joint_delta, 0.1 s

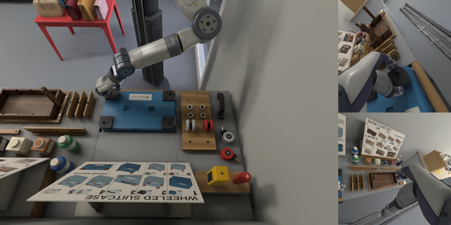R joints 114 10 -87 110 -102 95 -81, 446 68 466, 0 0 -100, 100 0 0, 96, tips 15 -12 123, 21 106 124, 4 106 125, -13 107 122, -28 104 102. L joints 4 59 -35 110 61 -41 -19, 417 257 59, 0 1 -100, -67 75 0, 52, tips 15 -11 125, 24 -78 125, 6 -79 125, -10 -43 56, -22 -41 51. Torso joints 820. Base. Camera 618 762 723, -38 -30 -87, -63 78 1

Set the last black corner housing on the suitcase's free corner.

R500500500500500500501500 L507496485494528506451485t501477497i499512498m499511498r500500500l501500500 B500500500
